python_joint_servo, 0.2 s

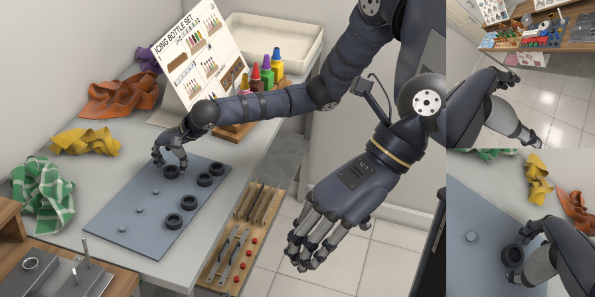R joints 3 24 7 87 -6 -69 53, 481 -489 39, 0 0 -100, 56 -83 0, 51, tips 15 13 125, 24 79 126, 6 79 125, -10 40 66, -21 39 59. L joints 79 53 -58 124 63 -97 61, 498 202 437, 0 0 -100, -100 0 0, 96, tips 15 12 123, 21 -106 124, 4 -106 125, -13 -107 122, -28 -104 102. Torso joints 888. Camera 856 610 997, -34 -71 -62, -90 44 0
right.servo_j([0.046, 0.419, 0.120, 1.516, -0.098, -1.201, 0.929])
right.gripper.move(0.051)
right.move_thumb(0.015, 0.013, 0.125)
right.move_index(0.024, 0.079, 0.126)
right.move_middle(0.006, 0.079, 0.125)
right.move_ring(-0.010, 0.040, 0.066)
right.move_little(-0.021, 0.039, 0.059)
left.servo_j([1.380, 0.924, -1.011, 2.162, 1.097, -1.699, 1.067])
left.gripper.move(0.096)
left.move_thumb(0.015, 0.012, 0.123)
left.move_index(0.021, -0.106, 0.124)
left.move_middle(0.004, -0.106, 0.125)
left.move_ring(-0.013, -0.107, 0.122)
left.move_little(-0.028, -0.104, 0.102)
torso.move(0.888)

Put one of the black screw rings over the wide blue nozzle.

right.servo_j([0.048, 0.412, 0.116, 1.487, -0.108, -1.173, 0.937])
right.gripper.move(0.043)
right.move_thumb(0.015, 0.017, 0.125)
right.move_index(0.024, 0.073, 0.126)
right.move_middle(0.006, 0.074, 0.125)
right.move_ring(-0.010, 0.041, 0.066)
